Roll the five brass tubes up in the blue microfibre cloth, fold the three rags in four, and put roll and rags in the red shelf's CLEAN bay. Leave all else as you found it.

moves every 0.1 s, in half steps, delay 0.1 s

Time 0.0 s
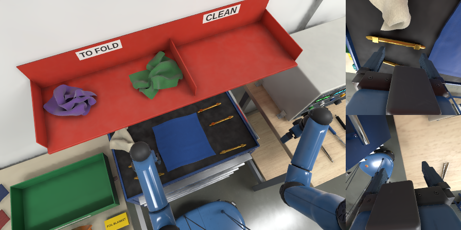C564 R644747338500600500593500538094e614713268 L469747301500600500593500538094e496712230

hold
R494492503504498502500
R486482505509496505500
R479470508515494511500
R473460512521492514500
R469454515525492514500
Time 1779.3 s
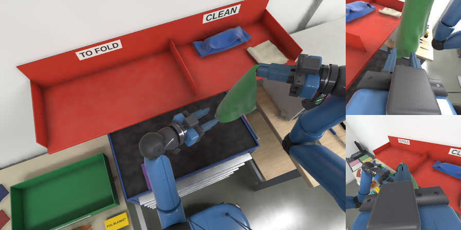C564 R555610334409521535536500593002e609677305 L532657324579529554557500418036e503695236

hold
hold
hold
hold
hold
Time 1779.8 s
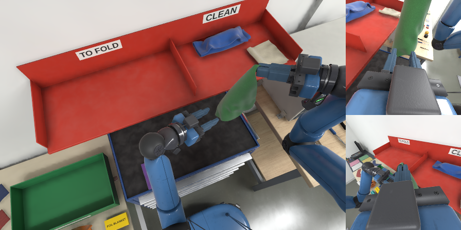C564 R555610334409521535536500593002e609677305 L532657324579529554557500418036e503695236

hold
hold
hold
hold
hold
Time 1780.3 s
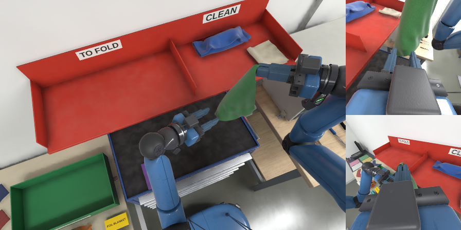C564 R555610334409521535536500593002e609677305 L532657324579529554557500418036e503695236

hold
hold
hold
hold
hold
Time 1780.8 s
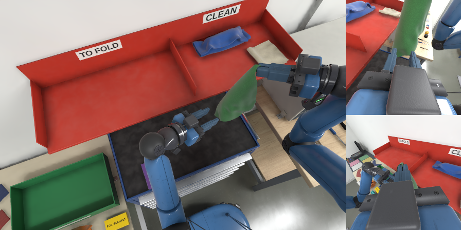C564 R555609334409521535536500593002e609677305 L532657324579529554557500418036e503695236

hold
hold
hold
hold
hold
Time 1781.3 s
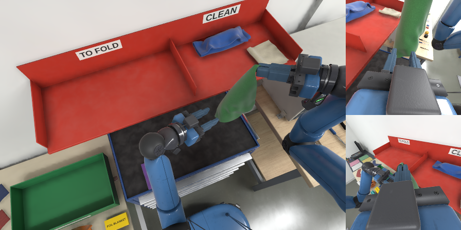C564 R555610334409521535536500593002e609677305 L532657324579529554557500418036e503695236

hold
hold
hold
hold
hold
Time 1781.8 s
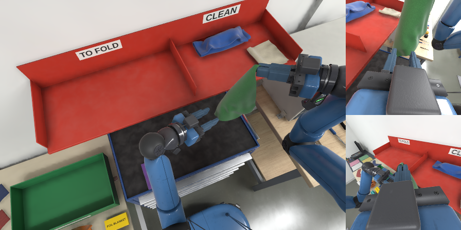C564 R555610334409521535536500593002e609677305 L532657324579529554557500418036e503695236

hold
hold
hold
hold
hold
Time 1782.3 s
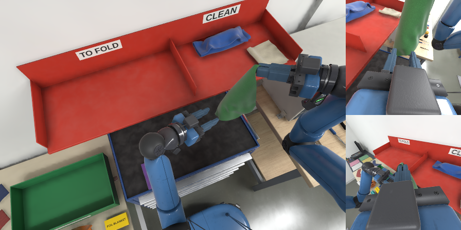C564 R555610334409521535536500593002e609677305 L532657324579529554557500418036e503695236

hold
hold
hold
hold
hold
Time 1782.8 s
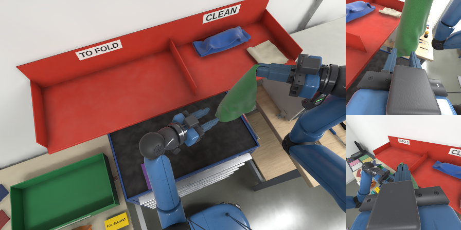C564 R555610334409521535536500593002e609677305 L532657324579529554557500418036e503695236

hold
hold
hold
hold
hold
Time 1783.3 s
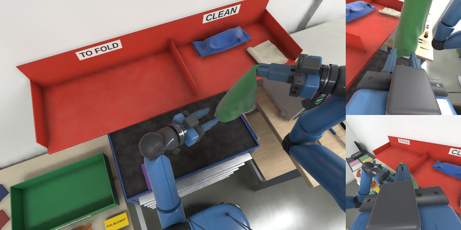C564 R555610334409521535536500593002e609677305 L532657324579529554557500418036e503695236

hold
hold
hold
hold
hold
